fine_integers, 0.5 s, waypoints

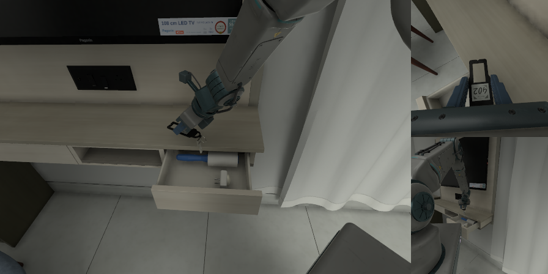R 139 677 824, -19 61 -77, 95 30 1, 39. Camera -122 231 1229, 46 59 -66, 77 -64 -4
13939,67701,82402,-14882,-20423,-5469,3867

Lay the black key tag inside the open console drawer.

4641,69201,79373,-10640,-22501,-3922,2870
